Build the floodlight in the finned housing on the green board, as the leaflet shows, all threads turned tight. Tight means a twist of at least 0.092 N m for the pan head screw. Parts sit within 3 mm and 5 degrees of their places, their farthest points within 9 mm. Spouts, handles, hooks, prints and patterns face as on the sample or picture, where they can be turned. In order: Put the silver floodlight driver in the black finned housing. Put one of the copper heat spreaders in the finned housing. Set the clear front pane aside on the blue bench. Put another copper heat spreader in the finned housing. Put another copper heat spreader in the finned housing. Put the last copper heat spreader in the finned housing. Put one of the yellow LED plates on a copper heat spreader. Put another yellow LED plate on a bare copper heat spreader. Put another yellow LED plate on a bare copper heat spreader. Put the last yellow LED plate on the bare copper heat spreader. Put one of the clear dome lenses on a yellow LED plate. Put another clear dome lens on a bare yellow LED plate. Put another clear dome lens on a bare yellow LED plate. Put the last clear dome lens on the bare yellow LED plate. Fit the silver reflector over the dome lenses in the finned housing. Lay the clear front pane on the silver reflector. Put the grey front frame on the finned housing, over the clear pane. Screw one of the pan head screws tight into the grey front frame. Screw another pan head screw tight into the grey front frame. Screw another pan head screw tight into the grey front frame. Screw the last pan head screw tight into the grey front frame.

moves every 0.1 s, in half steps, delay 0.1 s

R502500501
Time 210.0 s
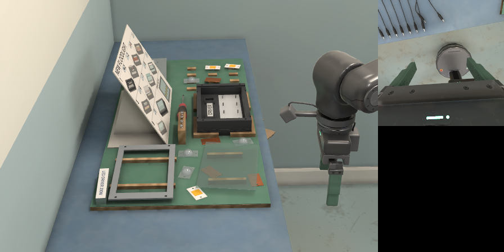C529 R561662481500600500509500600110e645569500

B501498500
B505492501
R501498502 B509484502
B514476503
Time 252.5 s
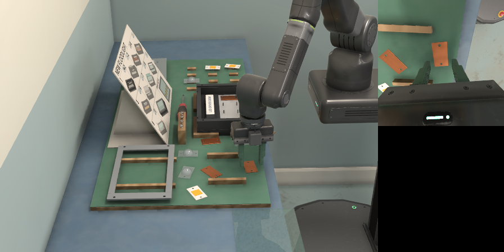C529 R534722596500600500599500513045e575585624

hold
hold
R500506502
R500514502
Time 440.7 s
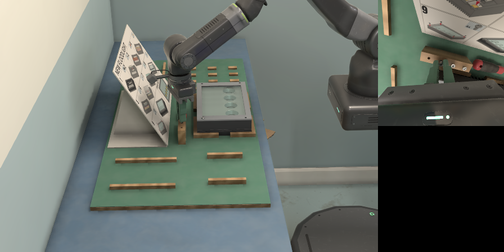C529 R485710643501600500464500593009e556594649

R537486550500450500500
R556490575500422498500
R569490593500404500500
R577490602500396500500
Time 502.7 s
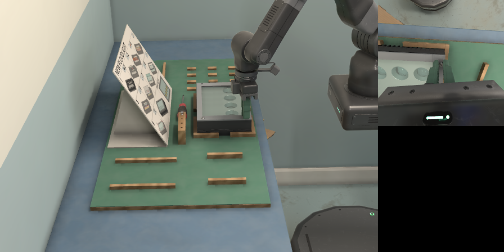C529 R534711646500600500508500400009e580572649

R502498502500608500500
R502498502500616500500
R502498502502616500500
R502498502502616500500
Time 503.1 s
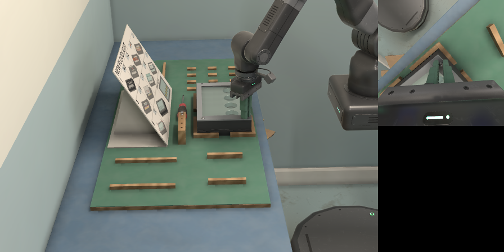C529 R534711645500600500433500426009e580572649

R502498502502618500500
R502498502502618500500
R502498502500616500500
R502498502500616500500
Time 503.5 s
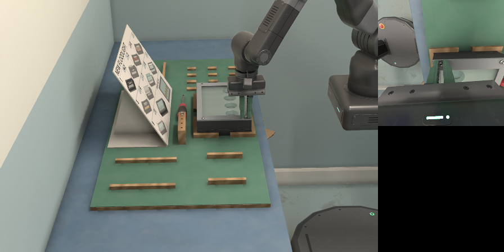C529 R534711645500600500400500505009e580572649

R502498502500618500500
R502498502500618500500
R502498502500618500500
R504498501500616500500
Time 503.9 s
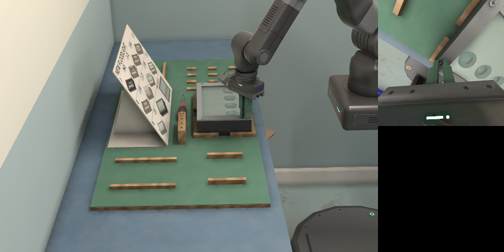C529 R534711646500600500442500581009e580572649

R504498501500616500500
R504498501500618500500
R504498501500618500500
R504498501500616498500
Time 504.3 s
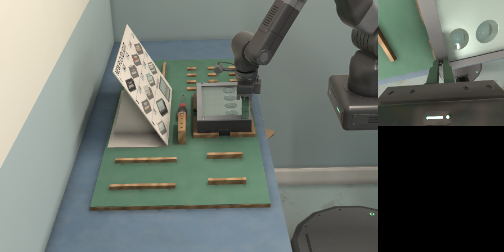C529 R534711646500600500528500596009e580572649

R504498501500616498500
R504498501500618500500
R502498500500618500500
R502498500500616500500
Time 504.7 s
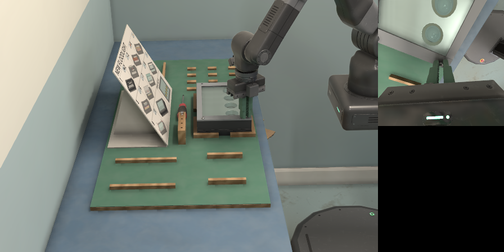C529 R534711646500600500592500539009e580572649

R502498500500616500500
R502498500500618500500
R502498500500614500500
R502498500500596500500
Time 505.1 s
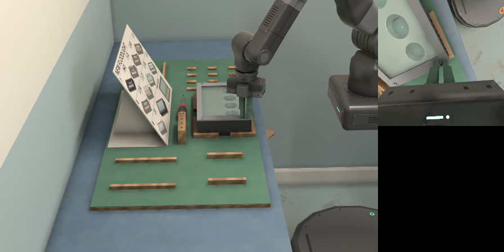C529 R534711646500600500588500453009e580572649

R502498500500574500510
R502498500500542500505
R502498500500514500500
hold
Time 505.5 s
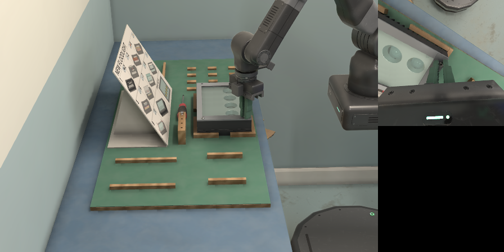C529 R534711646501600500558500419009e579572649

hold
hold
R502500502500494502500
R502498502500470500500
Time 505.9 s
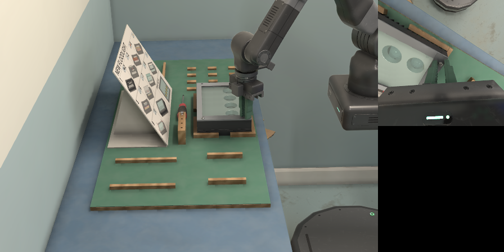C529 R534711645500600500558500419014e580572649

R502496502500442500500
R500498502498414500500
R502498502498392500500
R502498502500384500500
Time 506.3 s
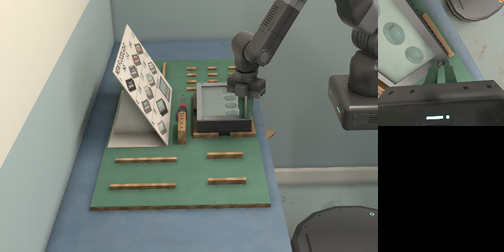C529 R534711646500600500591500458014e580572649

R502498502500384500500
R502500500500384500500
R502500502500382500500
R502498502500382500500
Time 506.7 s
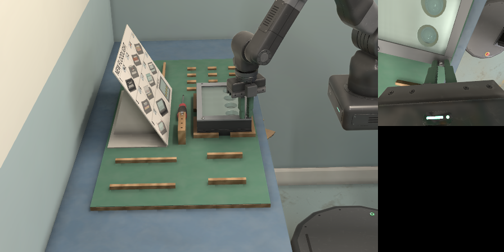C529 R534711645500600500589500545014e580572649

R502498502500384500500
R502498502500384500500
R502498502500382500500
R500498500500382500500
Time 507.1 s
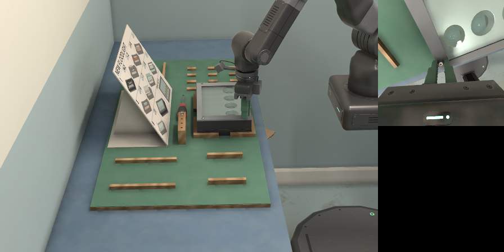C529 R534711646500600500521500598014e580572649

R500498500500384500500
R502500502500384500500
R502500502500384500500
R502498502500384500500
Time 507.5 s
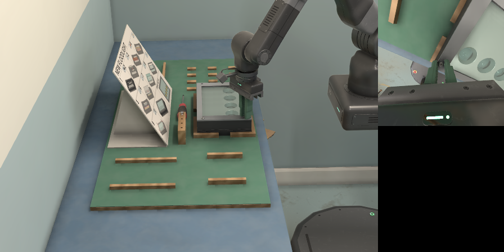C529 R534711646500600500437500578014e580572649

R502498502500382500500
R502498502500382500500
R502498502500384500500
R502498500500384500500
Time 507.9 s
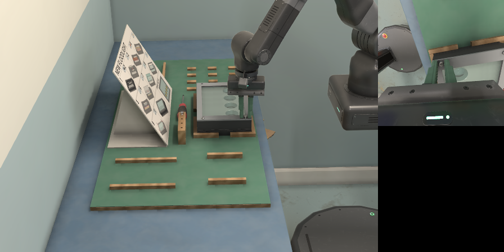C529 R534711646500600500400500499014e580572649

R502500500500382500500
R502500502500382500500
R500498502500384500500
R500498502500384500500
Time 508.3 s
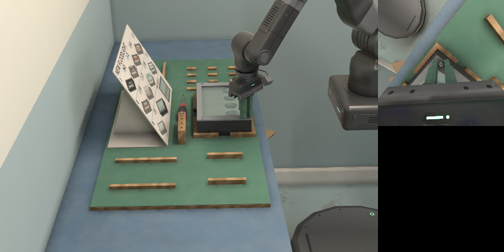C529 R534711646500600501438501421014e580572649

R502498502498386500500
R502500502498404500500
R502500502500426500486
R502500500500458500500
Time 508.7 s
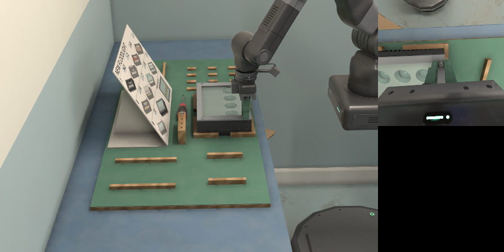C529 R534711646500600500511500401014e580572649

R502500500500486500500
hold
R502498502
hold
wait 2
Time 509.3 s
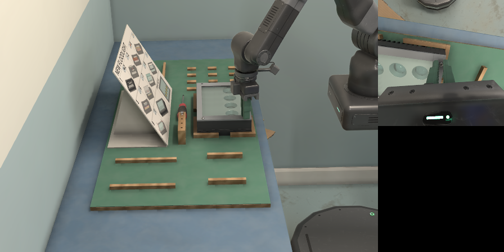C529 R534711646500600500523500403009e579572649

R502498502500530500500
R502498502500564500500
R502498502500590500500
R502498502500606500500
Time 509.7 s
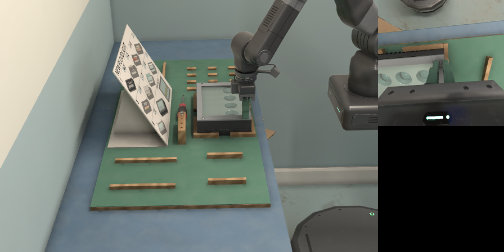C529 R534711646500600500491500400009e579572649

R502498502500614500500
R502498502500616500500
R502498502500616500500
R502498502500616500500
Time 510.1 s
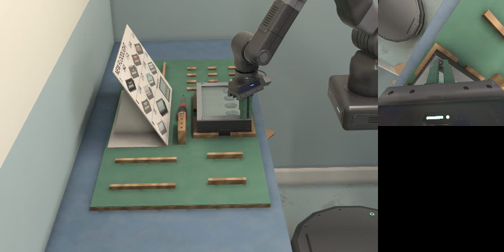C529 R534711646500600500418500443009e579572649

R502498502502618500500
R502498502502618500500
R502498502500616500500
R502498502500616500500
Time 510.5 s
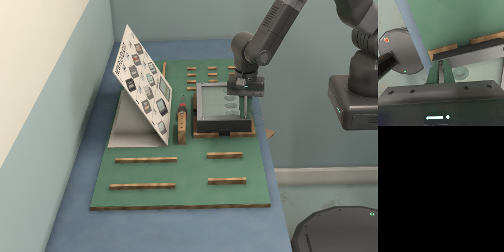C529 R534711646500600500404500528009e579572649

R502498502500616500500
R502498502500616500500
R502498502500618500500
R502498502500618500500
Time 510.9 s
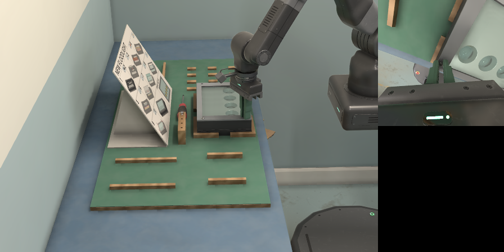C529 R534712646500600500461500592009e579572649

R502498502500616500500
R502498502500616500500
R502498502500616500500
R502498502500616500500
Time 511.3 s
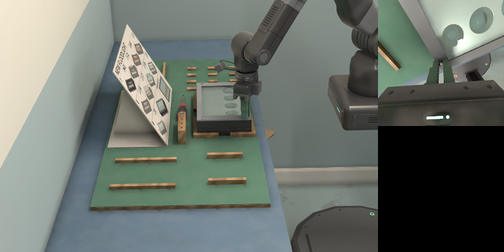C529 R534712646500600500548500588009e579572649

R502498502500618500500
R502498502500618500500
R502498502500616500500
R502498502500616500500
